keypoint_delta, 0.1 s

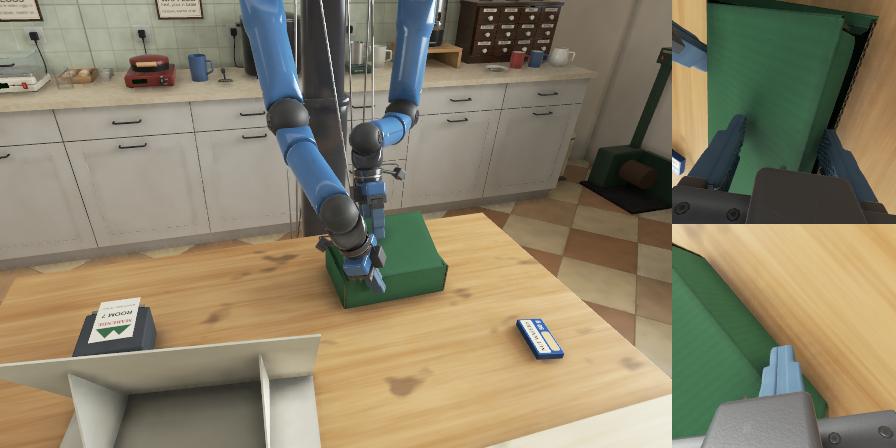R 103 618 742, 41 91 12, -27 24 -93, 0. L 99 563 889, 10 93 -35, -26 36 90, 70. Base. Camera 683, 1 52 85, 100 -2 0

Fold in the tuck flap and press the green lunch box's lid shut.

R500501500501499503499501495 L499509507498502504500499495 B500500500
